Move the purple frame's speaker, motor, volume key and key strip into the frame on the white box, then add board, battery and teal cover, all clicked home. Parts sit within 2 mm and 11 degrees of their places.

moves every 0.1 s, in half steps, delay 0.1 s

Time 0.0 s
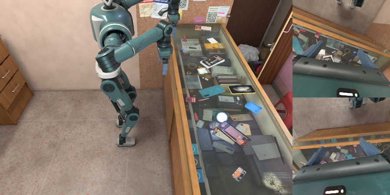C546 R521656458500600500489500599110e461614416 L543657554500600499488501599110e517612624

hold
B500499499
B502497497
B503493494
B505490491
B506487488
B508483485
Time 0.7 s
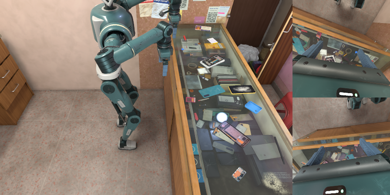C546 R521656454500600500491500600110e460614411 L545657549500600499490501600110e521612619

B509480482
B510477479
B511475477
B512472475
B514470473
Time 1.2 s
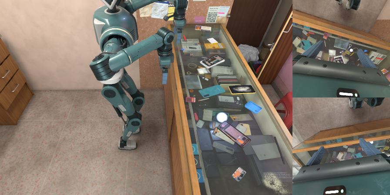C546 R520656436500600500498500600110e456614398 L552657530500600499498501600110e534612600

B514468471
B515465469
B516464468
B516463466
B516462465
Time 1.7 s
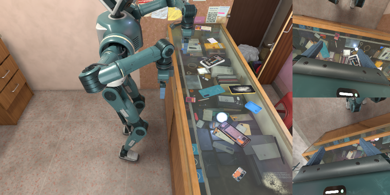C546 R517656410500600500510500600110e448614379 L559657499500600499509501600110e549612570

B517460465
B518460465
B518460464
B517460464
B517460464
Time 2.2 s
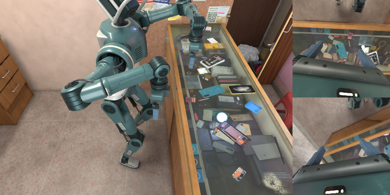C546 R509656381500600500523500597110e437614359 L563657463500600499522501597110e563612534

B517461465
B516462466
B516463467
B515465468
B515467469
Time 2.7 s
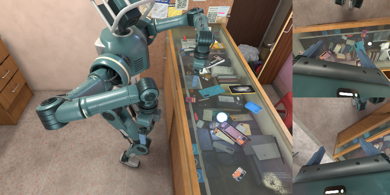C546 R498656353500600500535500593110e424614341 L561657428500600499535501594110e571612499

B514469472
B513471474
B512473476
B511476478
B509479481
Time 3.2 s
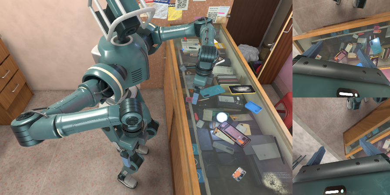C546 R486656333500600500545500589110e412614329 L557657401500600499544501590110e574612472

B508481483
B507484486
B506488489
B504492492
B502495495
